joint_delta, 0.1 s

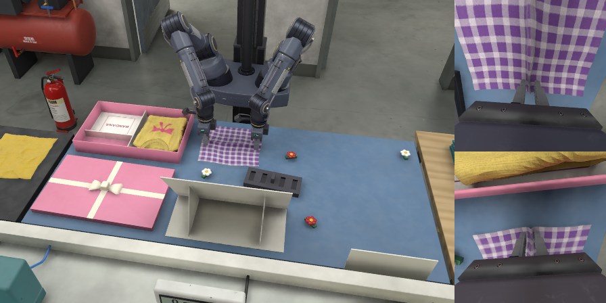R joints -7 48 8 99 -38 44 -48, 472 -106 13, 0 0 -100, -100 -1 0, 17. L joints -10 46 1 102 -33 41 -52, 464 118 13, 0 0 -100, -100 -1 0, 17. Torso joints 486. Base. Camera 1776 214 1213, -72 -12 -69, -17 98 0

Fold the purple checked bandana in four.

R500503499500499498501493 L501502499501499497500494 B500500500
